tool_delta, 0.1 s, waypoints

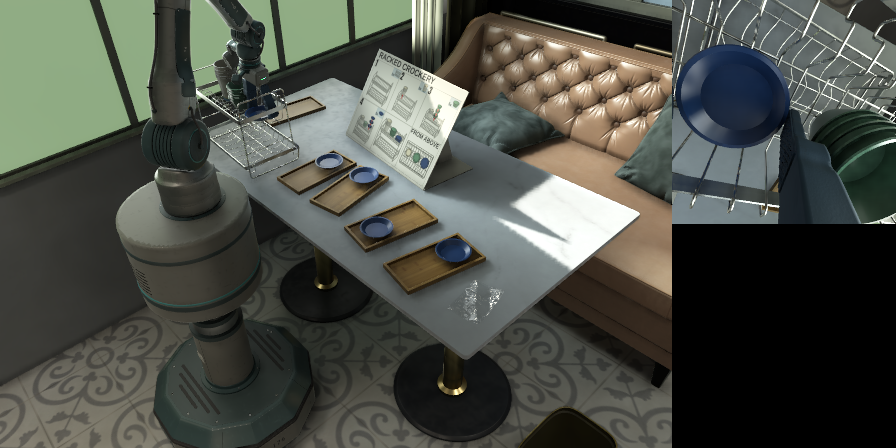R -319 798 1644, -11 99 12, -69 -16 71, 90. Base. Camera 1717, -4 62 79, 100 7 0

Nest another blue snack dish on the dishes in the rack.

R496501491498500499500 B500501500
